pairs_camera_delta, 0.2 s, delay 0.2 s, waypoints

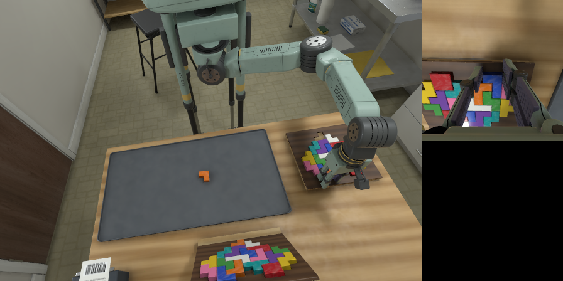R 369 117 683, 10 55 83, -99 17 0, 34. Base. Camera 704, -10 -55 -83

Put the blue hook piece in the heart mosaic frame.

position x=+0 y=+0 z=+0 rotation rx=+0.0 ry=+0.2 rz=+0.4 grip=+6 | base forward=-1 left=+0 turn_left=+0.0
